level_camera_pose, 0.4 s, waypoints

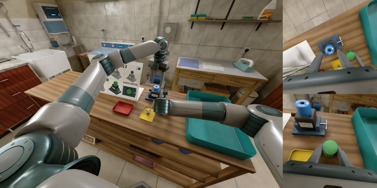R 168 510 450, 29 75 60, 90 0 -44, 56. L 111 379 588, 1 100 1, 81 -1 -59, 61. Camera 1384, 0 63 77, 100 0 0
R542627362529575560590500456056 L528595397501600501581499441061

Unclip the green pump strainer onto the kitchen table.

R542628362529575560590500456040 L529596398500600500580500441061
